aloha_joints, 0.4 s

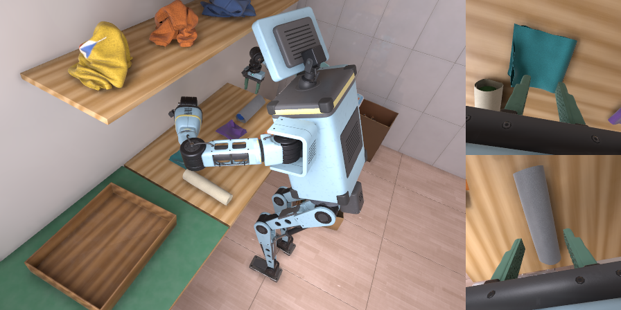R joints 89 56 -55 106 -103 104 134, 491 -328 163, 0 0 -100, 100 1 0, 59. L joints 102 36 -80 92 78 -92 55, 544 189 112, -1 1 -100, 0 -100 -1, 38. Torso joints 398. Base. Camera -139 1115 1149, 31 -65 -69, -85 -51 10
[1.785, 0.621, -1.394, 1.598, 1.358, -1.606, 0.956, 0.35, 1.549, 0.980, -0.968, 1.858, -1.791, 1.810, 2.333, 0.54, 0.398, 0.000, 0.000, 0.000]

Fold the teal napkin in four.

[1.773, 0.603, -1.399, 1.587, 1.346, -1.596, 0.964, 0.31, 1.548, 0.980, -0.968, 1.857, -1.791, 1.809, 2.332, 0.54, 0.398, 0.000, 0.000, 0.000]
